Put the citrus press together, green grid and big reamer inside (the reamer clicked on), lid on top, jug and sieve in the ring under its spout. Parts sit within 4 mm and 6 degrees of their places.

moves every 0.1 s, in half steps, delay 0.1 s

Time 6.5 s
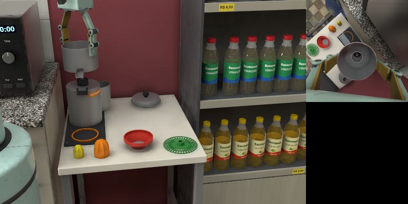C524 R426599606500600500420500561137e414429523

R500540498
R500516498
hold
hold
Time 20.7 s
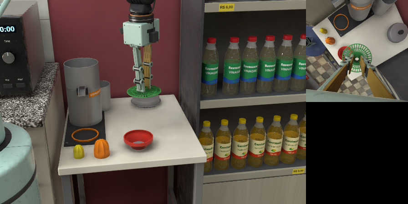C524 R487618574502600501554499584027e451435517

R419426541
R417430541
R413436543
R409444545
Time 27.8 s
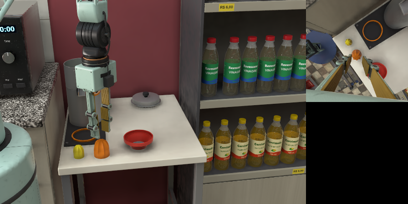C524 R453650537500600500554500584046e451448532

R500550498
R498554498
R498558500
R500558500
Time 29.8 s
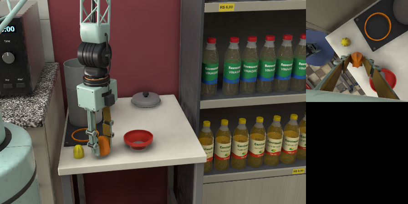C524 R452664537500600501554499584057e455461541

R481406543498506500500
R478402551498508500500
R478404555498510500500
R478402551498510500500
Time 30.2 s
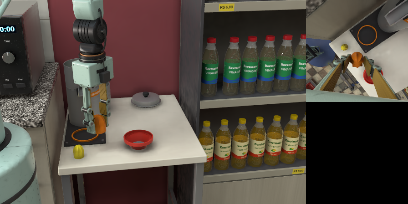C524 R448644547500600500559500581057e442443530

R478400551500510500500
R476400551500510502500
R478402553500510502500
R476404555500510502500
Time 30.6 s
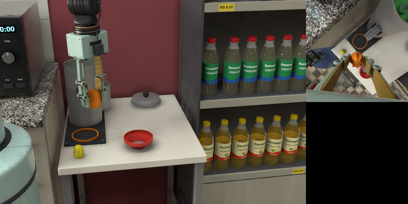C524 R444623557501600500564499577057e430428518

R476404559500512502500
R474408565500512502500
R472418573500510502500
R471426579500510502500
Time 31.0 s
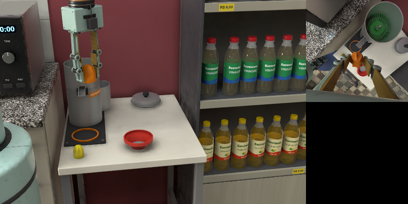C524 R439604570501600500570500571057e422420509

R469440589500510502500
R467452597502508502500
R465474605502506500500
R466494607502506500500
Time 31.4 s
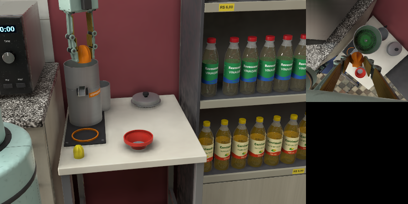C524 R432593589500600499574500567057e416421512

R467516597
R475534577
R484546551
R495556524
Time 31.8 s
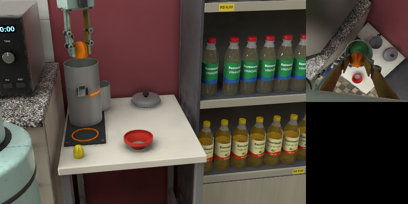C524 R427599605501600498575501566057e414430524

R500554506
R502544500
R500528500
R500512500
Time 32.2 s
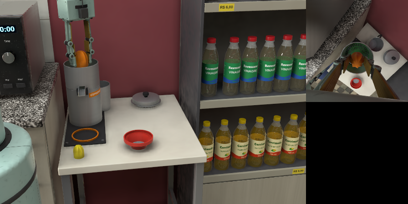C524 R427608606500600500575500566057e415434529

hold
hold
hold
R500512500
R500524502
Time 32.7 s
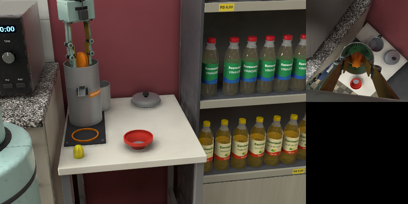C524 R427608606500600500575500566057e415435529

R500532502
R500530502
R500526500
R500524500
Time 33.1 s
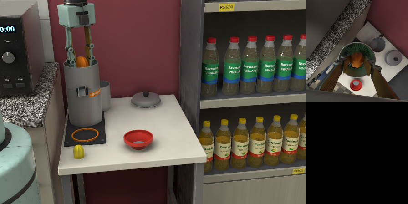C524 R427614606500600500575500566057e415438533

R500520500
R500522502
R500524502
hold
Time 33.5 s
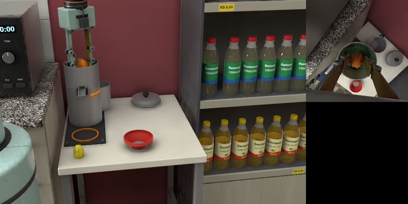C524 R427615606500600500575500566057e415439534

hold
hold
R500512500
R500504500
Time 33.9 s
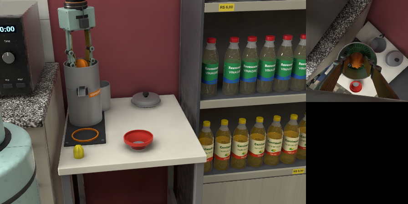C524 R427616606500600500575500566057e415439534

R500498500
R500492500
hold
hold
R500490500500500500510
R500490500500500500509
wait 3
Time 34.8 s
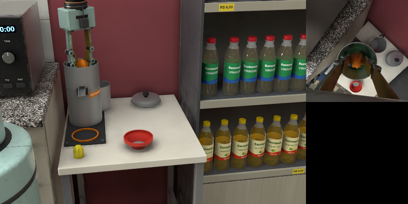C524 R427616606500600500575500566057e415439533

hold
R500500500
hold
hold
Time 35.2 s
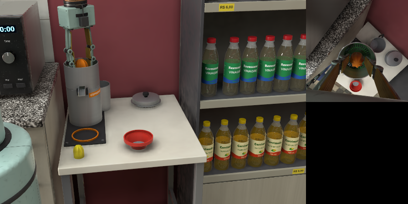C524 R427614606500600500575500566066e415438533

hold
R500482500
R500458500
R500434498
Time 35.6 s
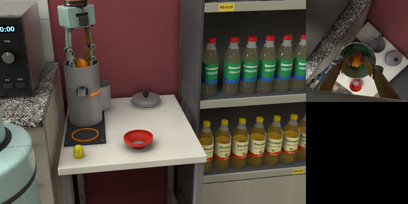C524 R427612606500600500575500566066e415437532

R502426500
R508434506
R519446515
R543464535500500502500
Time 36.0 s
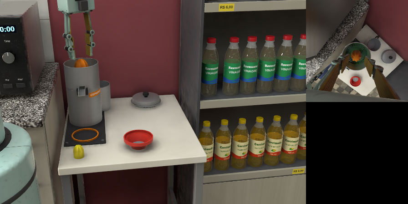C524 R428597607500600501575499566066e415430524

R568472552
R584488563502502502500
R586508567502500502500
R586530565504500502500
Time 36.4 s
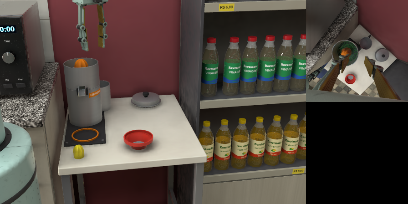C524 R443593619498600501575500566066e424435528

R584548561504500502500
R576566554506500502500
R572578550
R564586546508502500500
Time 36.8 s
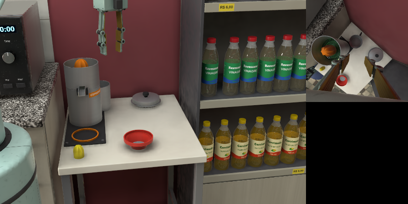C524 R459605630496600502575502566066e435449539

R559588544508502500500
R557590542508500500500
R557592542508500500500
R557592544508500502500
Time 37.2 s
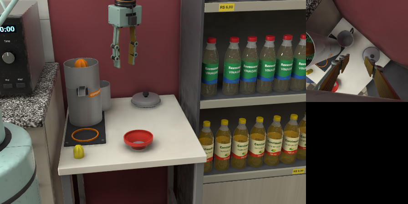C524 R470621638494600504575502566066e442461546

R557590544
R560588546508500500500
R558584548
R555572544
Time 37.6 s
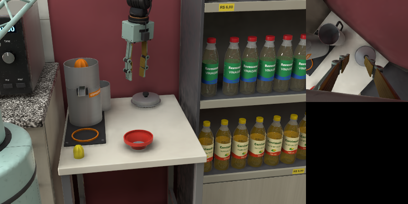C524 R482638647492600506575502566066e452480554

R547560538
R531542529
R521528519
hold
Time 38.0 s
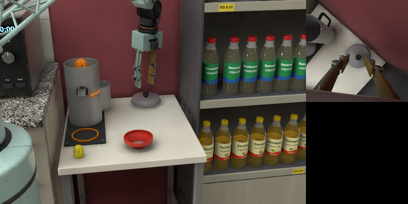C524 R490649654492600506575502566066e458496559

R504506502
hold
hold
hold
